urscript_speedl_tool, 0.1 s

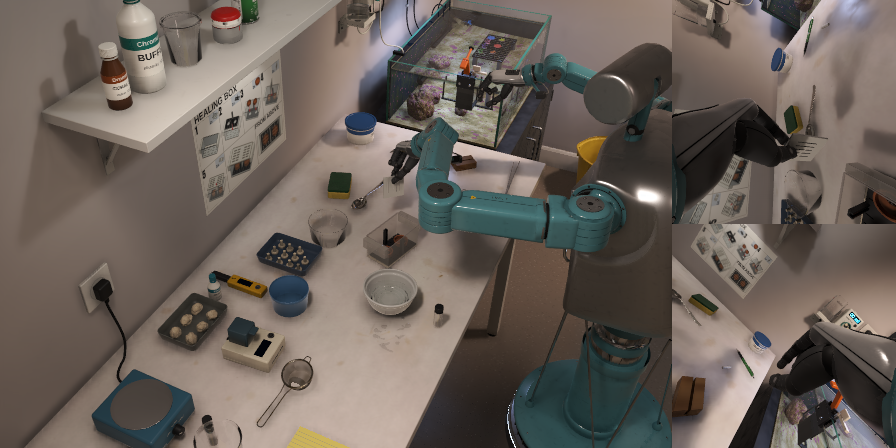R 437 1090 1919, -43 89 14, -84 -46 28, 4, tips 15 33 124, 16 61 125, 7 43 74. L 139 1127 1576, -43 89 -13, 30 0 -95, 0, tips 15 -39 124, 16 -52 126, 7 -44 63. Base. Camera 1288, -1 63 77, 100 2 0

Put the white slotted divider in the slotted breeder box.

speedl(in_tool([0.000, 0.000, 0.000, 0.00, 0.00, 0.00]), a=5) # right
rq_move(243) # right
set_thumb([0.000, 0.000, 0.000]) # right
set_index([0.000, 0.000, 0.000]) # right
set_middle([0.000, 0.000, 0.000]) # right
speedl(in_tool([-0.004, 0.010, 0.003, 0.04, 0.00, 0.08]), a=5) # left
rq_move(255) # left
set_thumb([0.000, 0.000, 0.000]) # left
set_index([0.000, 0.000, 0.000]) # left
set_middle([0.000, 0.000, 0.000]) # left
set_base([0.000, 0.000, 0.00])
